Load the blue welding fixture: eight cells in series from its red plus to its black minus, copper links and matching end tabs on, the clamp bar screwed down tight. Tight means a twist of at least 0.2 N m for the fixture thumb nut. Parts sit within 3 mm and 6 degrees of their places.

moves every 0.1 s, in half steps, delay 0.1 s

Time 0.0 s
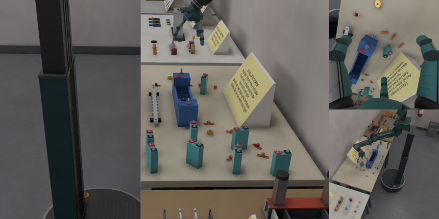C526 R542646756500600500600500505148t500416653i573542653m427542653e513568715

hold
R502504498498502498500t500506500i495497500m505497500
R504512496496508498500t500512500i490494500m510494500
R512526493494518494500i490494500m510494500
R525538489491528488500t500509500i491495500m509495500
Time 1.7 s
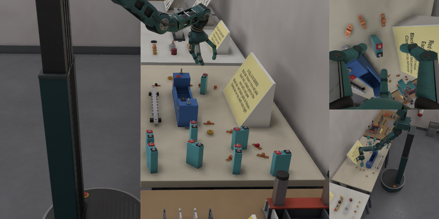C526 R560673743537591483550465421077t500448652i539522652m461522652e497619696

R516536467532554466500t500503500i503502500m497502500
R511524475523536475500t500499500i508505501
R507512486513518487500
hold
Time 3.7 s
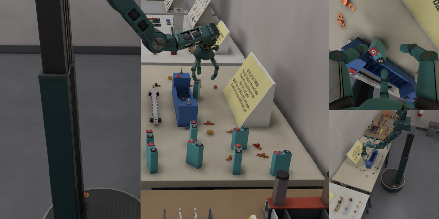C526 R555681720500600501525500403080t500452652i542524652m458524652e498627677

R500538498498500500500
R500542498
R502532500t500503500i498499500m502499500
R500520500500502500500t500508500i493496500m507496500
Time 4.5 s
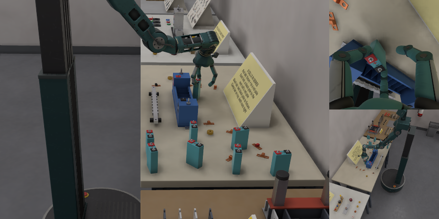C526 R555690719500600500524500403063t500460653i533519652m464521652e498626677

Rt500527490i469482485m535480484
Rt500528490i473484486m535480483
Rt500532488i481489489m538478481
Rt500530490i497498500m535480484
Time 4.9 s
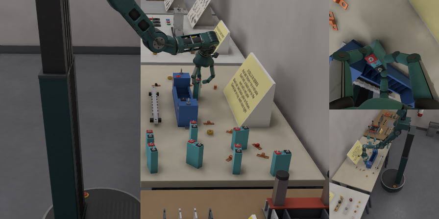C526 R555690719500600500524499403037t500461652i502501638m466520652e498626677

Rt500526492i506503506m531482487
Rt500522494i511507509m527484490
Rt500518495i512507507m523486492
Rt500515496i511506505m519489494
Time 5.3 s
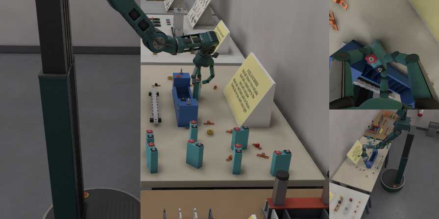C526 R555690719500600500524499403044t500461652i510506645m465520652e498626677

R500490500t500513497i509505503m517490495e500490500
R500472500e500474500
R500456500t500516496i500500499m520488494e500460500
R498446500t500519495i496497498m523487492e500456500
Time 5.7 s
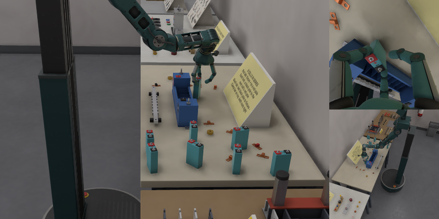C526 R555685719500600499524499403050t500461652i518510648m465520652e498622677

R498450500t500521494i493496497m525486491e500456500
R500460500e502456500
R500480500t500519495i499499500m523486492e502472500
Rt500517495i502501501m522487493
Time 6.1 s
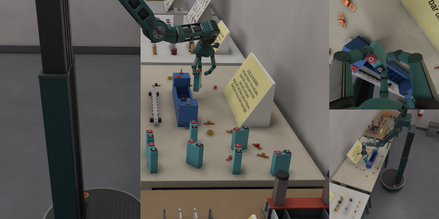C526 R555677719500600500524499403045t500461652i512507645m465520652e498614677

Rt500515496i505503502m520489494
Rt500514496i505503502m519489494
Rm518490495
R500496498m519489494
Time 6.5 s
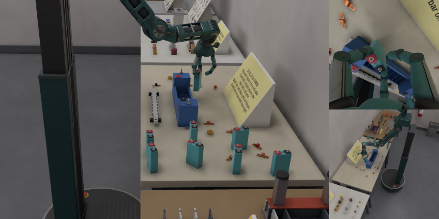C526 R555678719500600499524499403049t500461652i517510647m465520652e498614677

R500482496500502498500t500516495i499499499m521488493
R502464492498506494500i497499499m522488493
R493450480496524492500t500517496
R480446463494546494500t500517495m522487492
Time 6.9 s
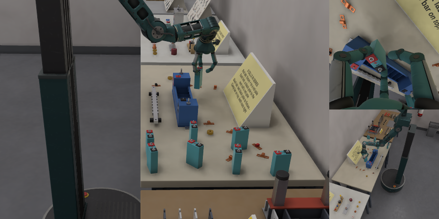C526 R555671717504600498517498401048t500461652i516509647m465520653e495617676

R461450446496566500500m522488493
R447454435498582504500t500516496i501501501
R440460429502590506500t500515496i502501501m520489494
R438462429504594504500m520489494
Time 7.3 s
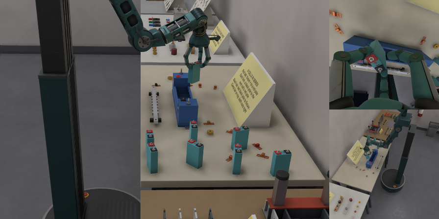C526 R545662704501600496463496407048t500461653i516509647m465520653e480625669

R441472435504588500500t500514496i502501501m519490494
R447480443504578498500
R462498460502554500500
R479514477502532500500
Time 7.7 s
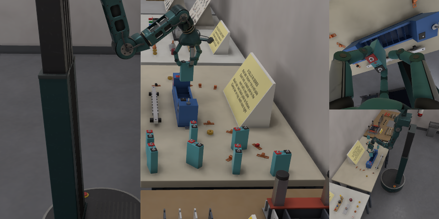C526 R534658693499600499420499440049t500461653i517510648m465520653e465630663

R492516492500514500500
R498508498
hold
hold
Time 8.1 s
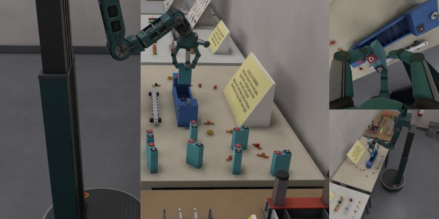C526 R533661692499600499416499446049t500461653i517510648m465520653e462630662

R500520498
R500542498502498500500
R500558498504498500500
R500560498
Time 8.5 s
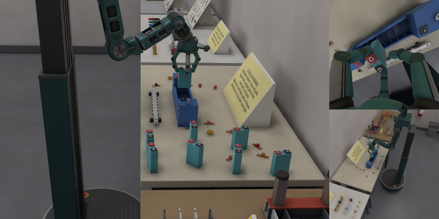C526 R533668691499600500417499445049t500461653i517510648m465520653e460631661

R500556500502500500500
R500550500
R500550500
R498554500
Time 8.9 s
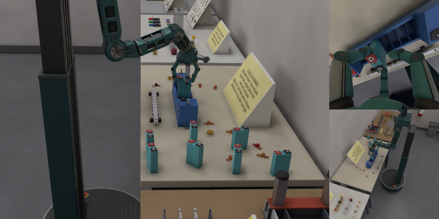C526 R533682691499600501417499445049t500461653i517510648m465520653e457631660

R498542500
R500528500t500515496m520490494
R500512500
hold
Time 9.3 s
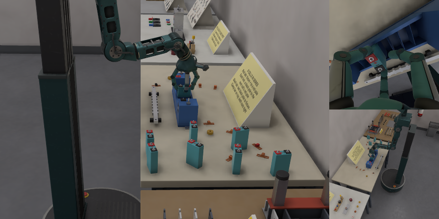C526 R533687691499600501417500445049t500461652i517510648m465520653e457631660

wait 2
R500502500t500507499m510495498
R500504500t500499500m501500500
Ri501501500m499500500
Rt500498500i502501500m499501500
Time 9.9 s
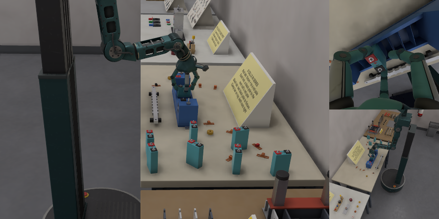C526 R533687691499600501417500445052t500459653i517510648m464521653e457631660

R500502500t500498500i503502500m499501500
R500496500t500498500m498501500
R500480500t500494500i512507503m494503500
R500464498t500495500i516509504
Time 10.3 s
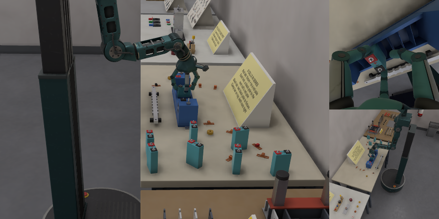C526 R533685691499600501417500445063t500455653i524514650m460523653e457631660

R503454490500498502500t500498500i516509504m497501500
R505452476498498506500i511506502
R513456445493494512500t500498500i509505501m499500500
R519462411489488519500m500500499
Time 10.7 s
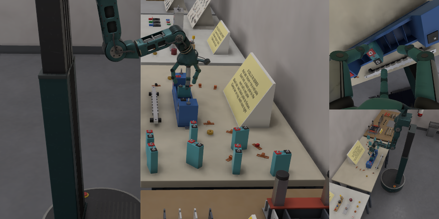C526 R534676686495600499418496443075t500454653i538522653m458524653e460631660

R520470387489482523500i504502500m500500499
R520476375491476524500
R517484371495474524500
R515492369497474526500m500500501
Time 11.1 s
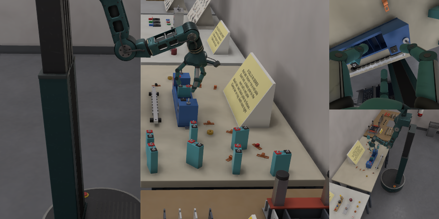C526 R538671660480598491430479432080t500452653i542524653m458524652e473628656

R509500368501474524500
R507506368505474522500
R501514370509478520500
R497518372511480519500
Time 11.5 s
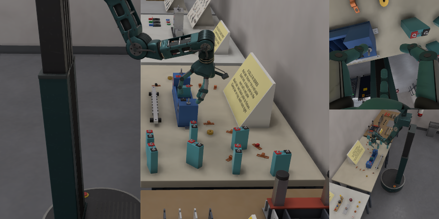C526 R539672632466593490448472419080t500452653i542524653m458524653e487622645

R490524383513484513500
R485530399514486509500
R486530429512492505500
R488522457510496501500
